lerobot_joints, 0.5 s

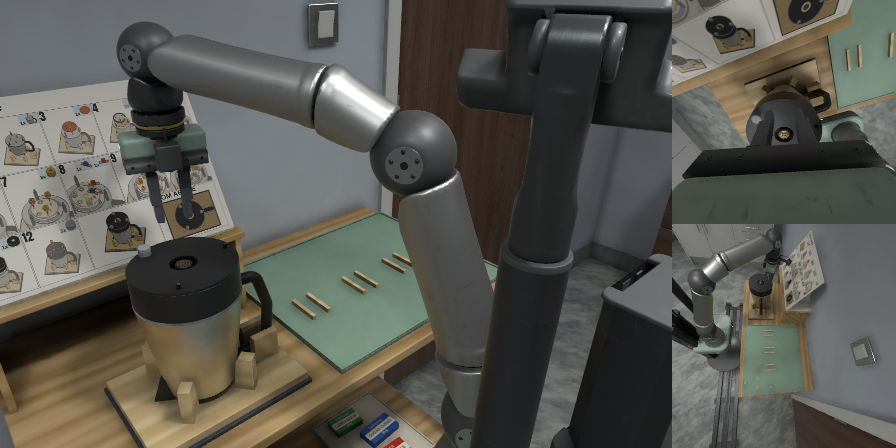R joints -23 14 9 67 -2 99 44, 452 238 292, 0 0 -100, -22 -98 0, 29. Torso joints 309. Base. Camera -242 484 620, 70 -56 -45, -62 -78 0
{"j1.pos": -23.1, "j2.pos": 13.6, "j3.pos": 9.2, "j4.pos": 67.3, "j5.pos": -2.1, "j6.pos": 99.0, "j7.pos": 44.3, "grip.pos": 26, "t1.pos": 308.8, "forward.pos": 0.0, "left.pos": 0.0, "turn_left.pos": 0.0}

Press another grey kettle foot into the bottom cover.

{"j1.pos": -10.3, "j2.pos": 5.0, "j3.pos": 2.7, "j4.pos": 85.8, "j5.pos": -0.1, "j6.pos": 88.9, "j7.pos": 22.3, "grip.pos": 26, "t1.pos": 308.8, "forward.pos": 0.0, "left.pos": 0.0, "turn_left.pos": 0.0}
